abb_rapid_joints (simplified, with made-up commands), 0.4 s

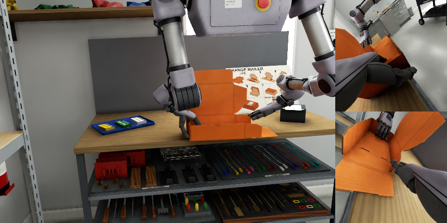R joints -15 23 103 61 -66 -67, 338 -273 806, 4 9 -100, 46 88 10, 27, tips 56 104 74, 30 143 97, 5 150 106, -20 145 97, -44 122 85. L joints -11 -9 106 32 -97 -92, 292 110 813, 0 -6 -100, 6 100 -6, 29, tips 77 -30 107, 23 -75 123, 5 -74 123, -14 -85 122, -39 -99 105. Torso joints 566. Base. Camera -893 311 1214, 97 -8 -23, -10 -99 -4
T_ROB_R: MoveAbsJ [-15.2,22.9,102.9,60.6,-66.4,-67.1], v10, fine, tool0;
T_ROB_R: g_MoveTo 27.4;
T_ROB_R: Set_thumb [55.6,104.2,74.0];
T_ROB_R: Set_index [30.3,143.1,96.9];
T_ROB_R: Set_middle [5.0,150.0,106.4];
T_ROB_R: Set_ring [-20.1,144.7,97.4];
T_ROB_R: Set_little [-44.2,121.6,85.1];
T_ROB_L: MoveAbsJ [-11.4,-9.2,105.7,31.9,-96.9,-91.7], v10, fine, tool0;
T_ROB_L: g_MoveTo 29.1;
T_ROB_L: Set_thumb [76.7,-30.3,107.1];
T_ROB_L: Set_index [23.1,-75.2,123.0];
T_ROB_L: Set_middle [5.0,-73.5,122.9];
T_ROB_L: Set_ring [-14.2,-84.8,121.8];
T_ROB_L: Set_little [-39.1,-99.4,104.6];
Set_torso [566.0];
Set_base [0.0,0.0,0.0];

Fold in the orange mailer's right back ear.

T_ROB_R: MoveAbsJ [-26.5,19.9,112.3,58.7,-60.9,-74.0], v200, fine, tool0;
T_ROB_R: g_MoveTo 27.1;
T_ROB_R: Set_thumb [55.0,104.7,74.0];
T_ROB_R: Set_index [30.2,142.6,97.6];
T_ROB_R: Set_middle [5.0,152.5,102.2];
T_ROB_R: Set_ring [-20.2,144.5,97.6];
T_ROB_R: Set_little [-44.1,121.8,85.9];
T_ROB_L: MoveAbsJ [-11.7,-9.9,104.1,29.2,-94.8,-93.0], v30, fine, tool0;
T_ROB_L: g_MoveTo 30.8;
T_ROB_L: Set_thumb [76.4,-30.1,107.1];
T_ROB_L: Set_index [23.6,-77.1,124.8];
T_ROB_L: Set_middle [5.0,-75.0,124.1];
T_ROB_L: Set_ring [-14.2,-84.7,121.8];
T_ROB_L: Set_little [-39.6,-101.8,102.9];
Set_torso [564.8];
Set_base [0.0,-0.2,0.0];
